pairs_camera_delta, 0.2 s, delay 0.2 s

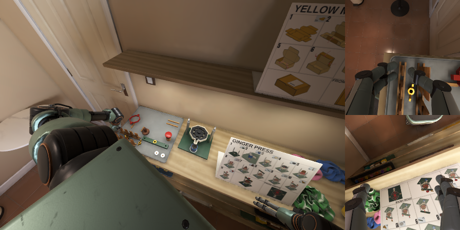R 447 434 509, 17 51 85, -75 -49 44, 126, tips 0 -75 146, 12 74 147, -12 74 147. L -437 128 887, -40 54 74, 34 -66 67, 20, tips 0 19 146, 12 -18 146, -12 -18 146. Base. Head 41 48. Camera 1705, 0 -67 -74

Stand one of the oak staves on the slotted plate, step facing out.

R: position x=+0 y=+0 z=+0 rotation rx=+0.0 ry=+0.0 rz=+0.0 | L: position x=+0 y=+13 z=+14 rotation rx=+0.0 ry=-0.1 rz=+0.0 grip=-8 thumb thumb_x=+0 thumb_y=-5 thumb_z=+0 index index_x=+0 index_y=+4 index_z=+0 middle middle_x=+0 middle_y=+4 middle_z=+0 | base forward=+0 left=+0 turn_left=+0.0 | head pan=-0.1 tilt=+0.0
